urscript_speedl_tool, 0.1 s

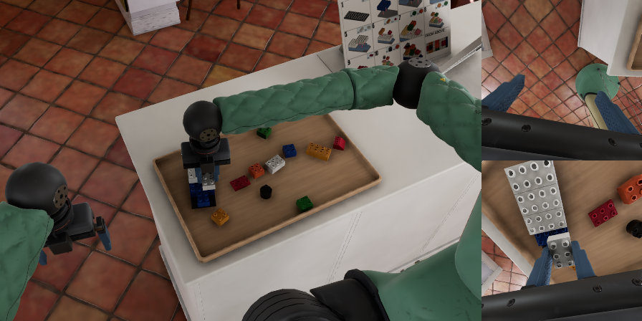R -75 946 660, 0 100 -1, 99 0 15, 30. L -309 803 387, 0 100 0, 97 0 26, 110. Base. Camera 1033, 1 80 60, 100 -1 0

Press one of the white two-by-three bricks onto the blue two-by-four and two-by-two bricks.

speedl(in_tool([0.000, 0.000, 0.000, 0.00, 0.00, 0.00]), a=5) # right
rq_move(208) # right
speedl(in_tool([0.000, 0.000, 0.000, 0.00, 0.00, 0.00]), a=5) # left
rq_move(0) # left
set_base([0.000, 0.000, 0.00])
